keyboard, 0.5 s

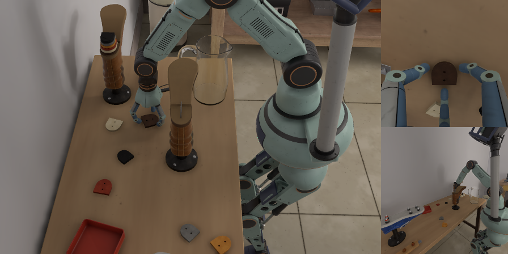R -131 1124 1068, 0 100 0, -18 0 -98, 67, tips 0 -42 147, 35 20 147, -36 20 147. Base. Camera 1144, 1 74 67, 100 -1 0

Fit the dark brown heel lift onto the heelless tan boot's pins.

> f5
